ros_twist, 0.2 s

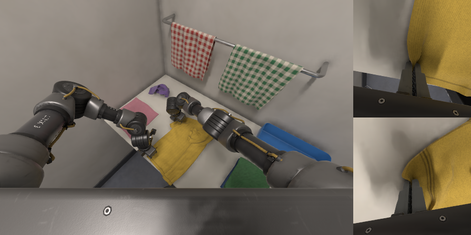R 603 -15 18, 20 -16 -97, -64 -77 0, 3. L 370 158 14, 0 0 -100, -63 -77 0, 3. Base. Head 0 56. Camera 120 0 758, 56 0 -83, 0 -100 0

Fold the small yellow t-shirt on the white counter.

right_twist: {linear: {x: -0.004, y: -0.005, z: 0.000}, angular: {x: 0.00, y: 0.00, z: 0.00}}
right_gripper: {position: 0.002}
left_twist: {linear: {x: -0.004, y: -0.003, z: 0.000}, angular: {x: 0.00, y: 0.00, z: 0.00}}
left_gripper: {position: 0.002}
cmd_vel: {linear: {x: 0.000, y: 0.000}, angular: {z: 0.00}}
head: {pan: 0.00, tilt: 0.00}
